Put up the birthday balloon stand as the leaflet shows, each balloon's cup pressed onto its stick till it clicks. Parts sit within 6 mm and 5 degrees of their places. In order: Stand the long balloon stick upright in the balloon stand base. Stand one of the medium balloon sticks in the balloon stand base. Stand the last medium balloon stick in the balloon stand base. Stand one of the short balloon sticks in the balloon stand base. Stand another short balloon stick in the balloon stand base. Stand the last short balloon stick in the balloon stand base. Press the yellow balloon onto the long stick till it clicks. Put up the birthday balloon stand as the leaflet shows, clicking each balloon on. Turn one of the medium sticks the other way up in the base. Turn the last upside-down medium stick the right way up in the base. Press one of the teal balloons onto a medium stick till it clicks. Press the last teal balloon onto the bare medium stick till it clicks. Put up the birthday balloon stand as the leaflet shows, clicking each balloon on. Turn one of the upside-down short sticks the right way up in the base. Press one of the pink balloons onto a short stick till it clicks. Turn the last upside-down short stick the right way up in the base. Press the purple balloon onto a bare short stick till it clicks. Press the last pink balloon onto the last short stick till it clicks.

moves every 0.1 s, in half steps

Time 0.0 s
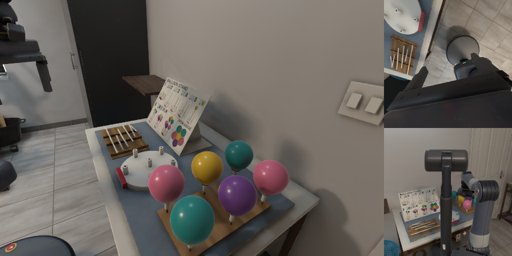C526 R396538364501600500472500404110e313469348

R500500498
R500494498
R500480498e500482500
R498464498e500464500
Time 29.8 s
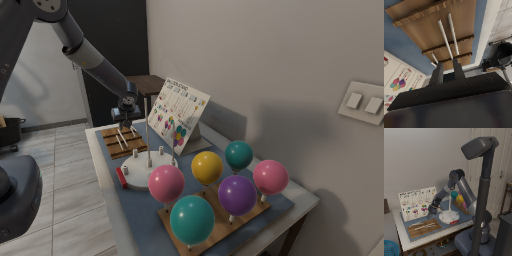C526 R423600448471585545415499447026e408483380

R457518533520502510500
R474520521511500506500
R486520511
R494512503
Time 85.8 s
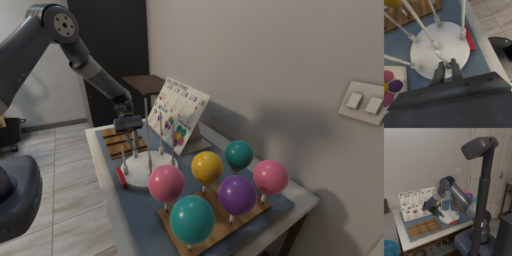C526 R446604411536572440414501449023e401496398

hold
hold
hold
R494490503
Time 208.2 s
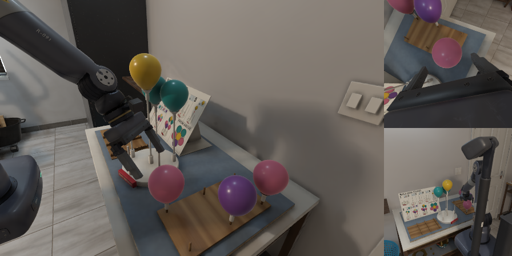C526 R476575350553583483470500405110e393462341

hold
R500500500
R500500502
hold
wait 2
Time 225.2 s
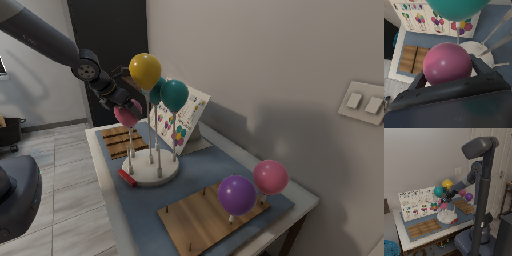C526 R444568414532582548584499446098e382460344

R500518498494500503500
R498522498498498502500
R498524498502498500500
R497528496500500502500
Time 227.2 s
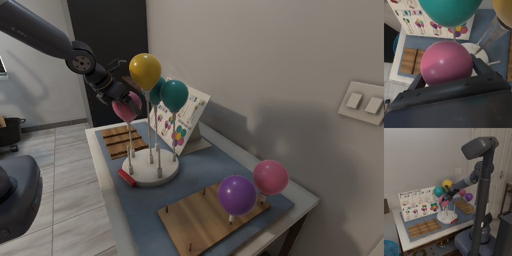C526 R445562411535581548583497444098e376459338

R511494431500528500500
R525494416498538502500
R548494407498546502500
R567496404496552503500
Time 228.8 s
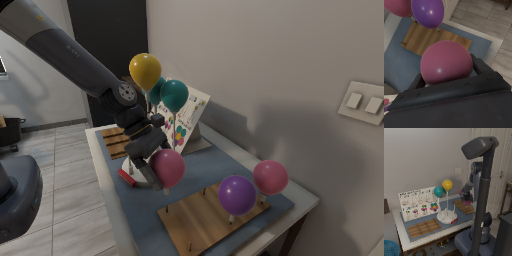C526 R488583347553583482471498404098e407467343

R506514497
hold
hold
hold
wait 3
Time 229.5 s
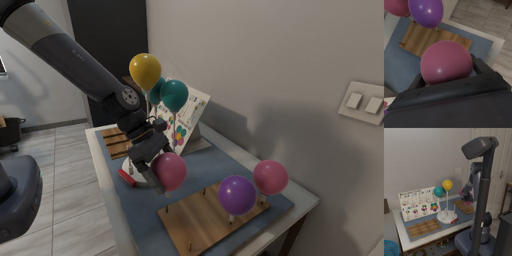C526 R489585347553583482470499405098e409468343

R498502498
R498506498498500498500
R496510499496500499500
R496510501494500501500
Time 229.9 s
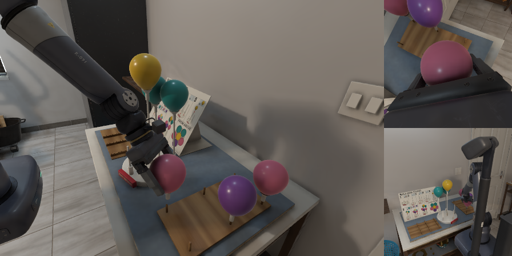C526 R488586347554582480470497405098e410469344

R498508498494500501500
R498508498
R496510499496500499500
R496510501496500499500
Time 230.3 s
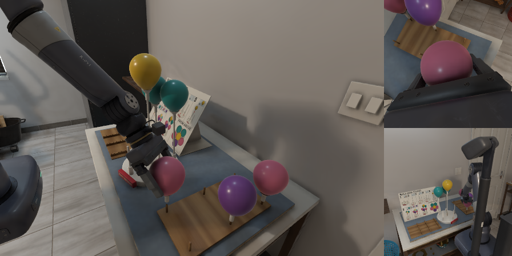C526 R488588347554581477470493405098e411470345

R498510500496500501500
R498510498
R498510498
R498510498
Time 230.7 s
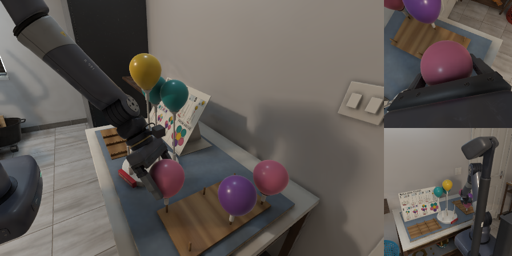C526 R488591347553581476470492405098e413471346

R500508498
R500508498
R500510500
R498510500
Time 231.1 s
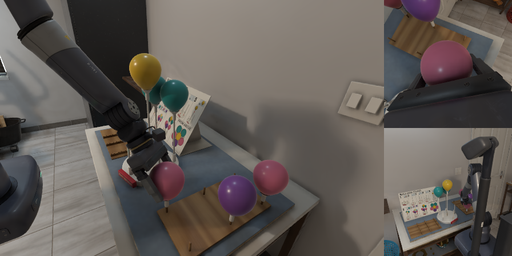C526 R488593347553581476470492405098e415472347

R500510500
R500512498
R500512498
R498510500
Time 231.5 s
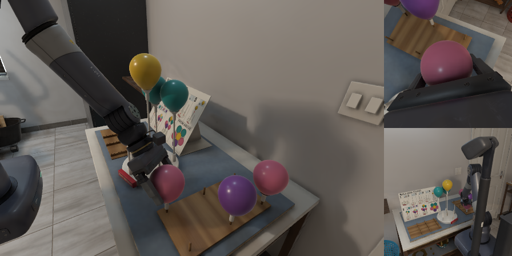C526 R488595347553581476470492405098e417474348

R500500498
R500500500
hold
hold
hold
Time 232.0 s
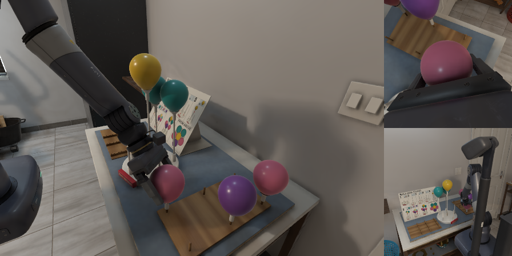C526 R488595347553581476470492405098e417474348

hold
R498500498500500500512
hold
hold
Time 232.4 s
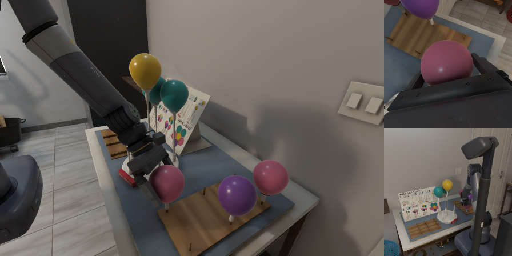C526 R488595347553581476470492405110e417474348

R500498500
hold
R493488503
R481470508
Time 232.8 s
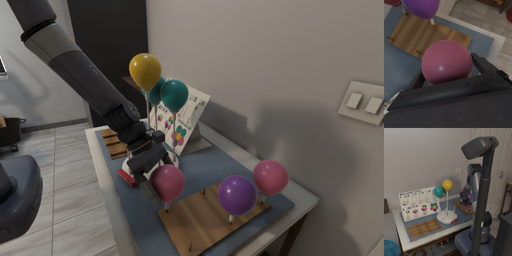C526 R487594347553581476470492405110e416473348

R466450513
R456434516
R456432525505490503500
R458438535512478510460
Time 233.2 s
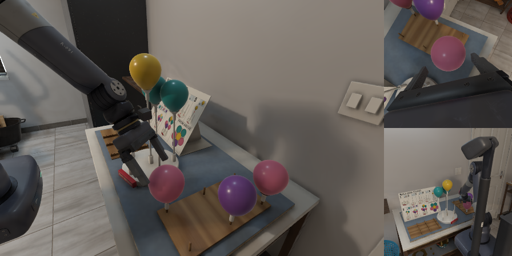C526 R478580352553583481475493403110e401466345

R465456539514468512460
R473474540516464511460
R479484539516462511460
R481488538518462507460
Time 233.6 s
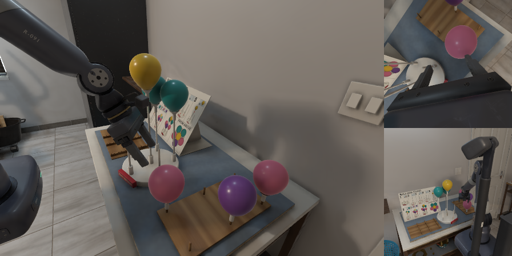C526 R472574361548587504501504400078e390461339

R483492540517462503460
R485496538514462499460
R485498538514462497462
R489504537513464493500
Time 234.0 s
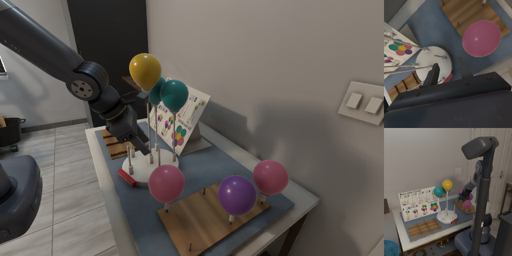C526 R469574369545585526528514405042e388461337

R492508534512466490500
R494512532512468488500
R497514529510470486500
R504520524507474482500
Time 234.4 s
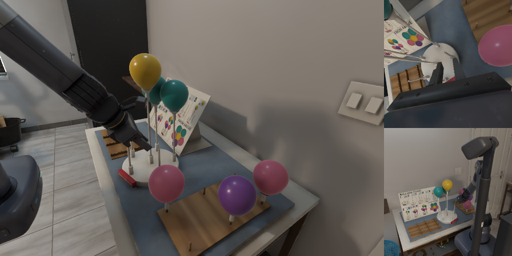C526 R468577375545579542550517415026e392462338

R508526521504476481500
R505532513502478479500
R498540502498480478500
R495544493494484479500
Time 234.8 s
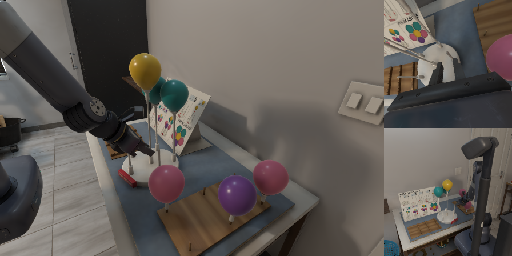C526 R468585377549572549564508424026e403466340

R492542489493490483500
R497534493491494487500
R504526501
R507520505
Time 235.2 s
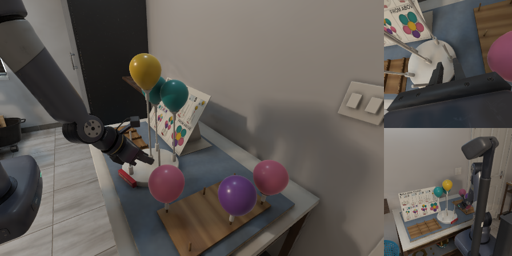C526 R468592377552570548568500426026e412470342

R505508503
hold
hold
hold
hold
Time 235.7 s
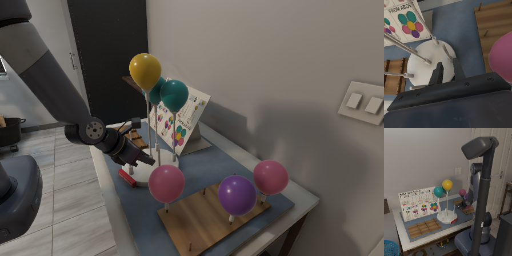C526 R469593377552570548568500426026e413471343

R509512506500500500496
R519526515
R526534521498500500500
R529534523
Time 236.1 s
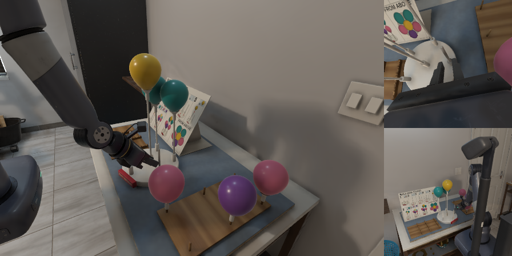C526 R472597379552571548568500426022e419475346

R522530518
R514522512
R507510505
hold
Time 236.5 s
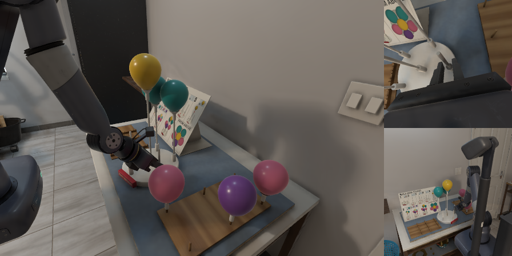C526 R476603383552571547568500426022e424479349

hold
R500498500500500500478
hold
hold
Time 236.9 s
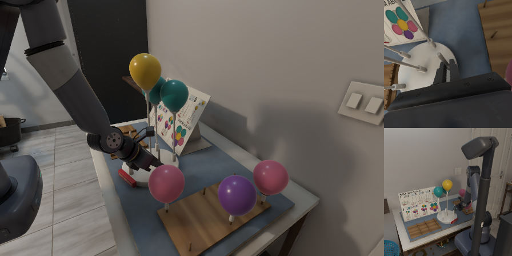C526 R476602383552571547568500426007e424479349

hold
hold
hold
hold
hold
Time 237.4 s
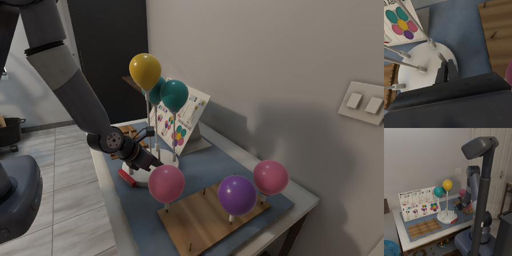C526 R476602383552571547568500426006e424479349

hold
hold
R498480498
R498460498
R498448498
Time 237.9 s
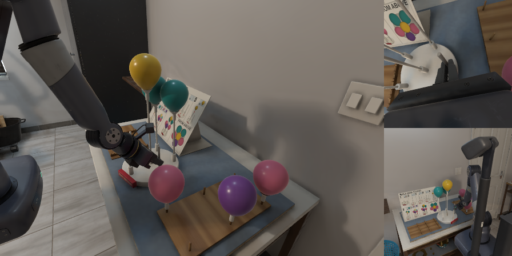C526 R476598383552571547568499426006e420476348

R492446500502500502500
R477450506506504509500
R457458518512510518500
R438464538520518531500
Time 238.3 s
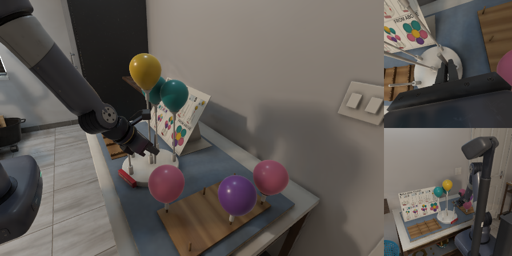C526 R471588385549572549565507424006e408469345

R422470551526522540500
R411474556527526546500
R403478559528528552500
R401486559527528556500
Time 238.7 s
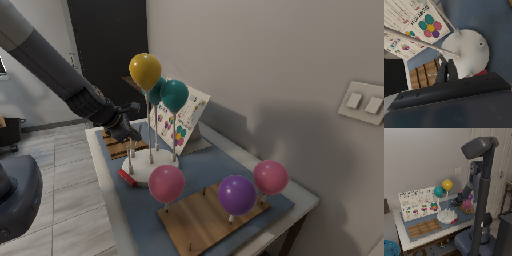C526 R456582395538575554546535419006e395464345

R404492561523530559500
R415504567517530560500
R427512577512530561500
R443522588508530562500
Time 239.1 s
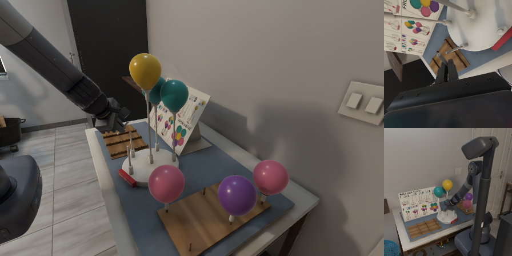C526 R437582409518578559508559420006e392463349

R455530596506532562500
R464538599502532563500
R468540598499532561500
R472546597496534562500
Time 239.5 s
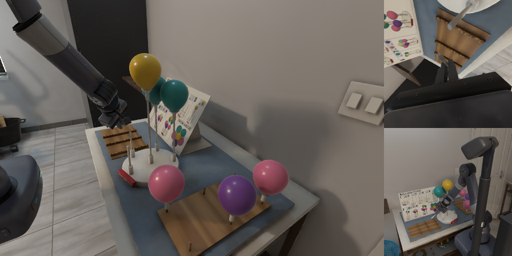C526 R427590432493580560458552425006e400471365

R475550594493534560500
R481552591493532558500
R484552589493530558500
R488550576492526552500
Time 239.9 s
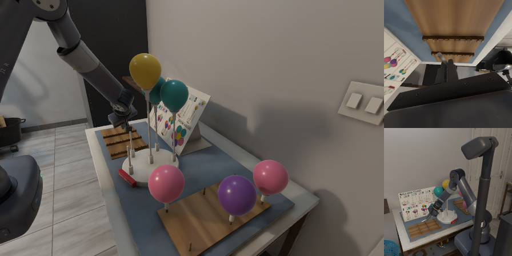C526 R422601452473576559425522437006e409485382

R491552561492522544500
R495554540495516529500
R498556521499508516500
R499544506
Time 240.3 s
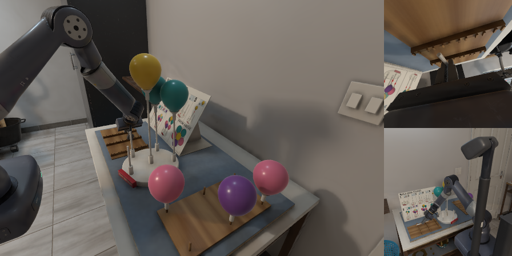C526 R421612462462571559416500445006e415498391

R500532500500502502500
R501514496
R499506496
hold
